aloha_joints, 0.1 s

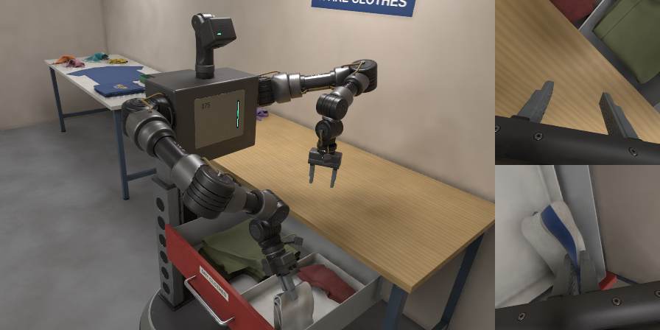R joints 81 9 -118 96 -63 -52 -88, 580 -103 162, 64 -6 -77, 76 -7 64, 9. L joints 109 44 -115 138 -73 1 116, 380 281 317, 0 0 -100, -91 -42 0, 66. Torso joints 767. Base. Camera 1052 -775 968, -64 63 -44, 69 72 4
[1.907, 0.767, -2.000, 2.407, -1.268, 0.019, 2.021, 0.60, 1.410, 0.157, -2.061, 1.669, -1.096, -0.902, -1.533, 0.08, 0.767, 0.000, 0.000, 0.000]

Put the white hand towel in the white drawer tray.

[1.907, 0.767, -2.000, 2.407, -1.268, 0.019, 2.021, 0.60, 1.385, 0.149, -2.070, 1.677, -1.106, -0.932, -1.507, 0.04, 0.767, 0.000, 0.000, 0.000]
